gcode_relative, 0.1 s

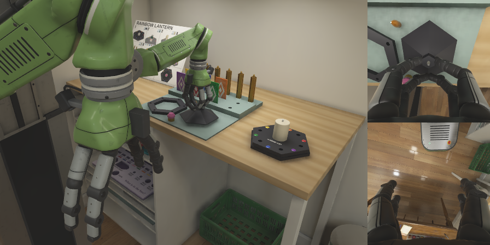R 362 -140 225, 0 0 -100, 0 100 0, 126, tips 18 -74 147, 18 74 147, -18 74 147, -18 -74 147. L 190 506 61, -1 0 -100, 96 -26 -1, 17, tips 19 16 145, 18 -17 146, -18 -4 141, -18 5 141. Base. Camera 586 -384 501, -40 79 -46, 89 45 1

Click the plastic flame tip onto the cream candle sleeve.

T2 G91 G1 X0.6 Y-0.2 Z2.0 A0.0 B0.0 C0.0 S2.1
